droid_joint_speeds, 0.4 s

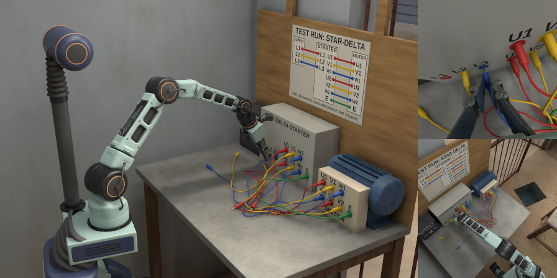R joints -29 40 -15 76 8 36 5, 716 218 77, 48 8 -87, 16 -99 -1, 12. Torso joints 213. Base. Camera -121 -1508 949, 29 87 -38, 95 -32 -1

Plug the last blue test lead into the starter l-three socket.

[0.04, 0.11, 0.01, -0.18, 0.01, 0.05, 0.00, 1.00, 0.000, 0.000, 0.000, 0.000]
